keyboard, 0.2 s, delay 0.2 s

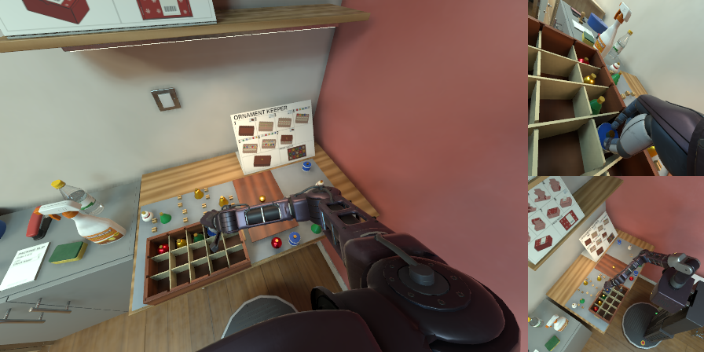R -196 639 271, -6 100 3, -86 -7 50, 8, tips 12 25 104, 13 54 106, 5 36 62, -9 33 55, -19 34 48. Base. Head -20 50. Camera 705, 0 77 64, 100 0 0

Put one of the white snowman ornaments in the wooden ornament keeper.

> d9 r25 w5
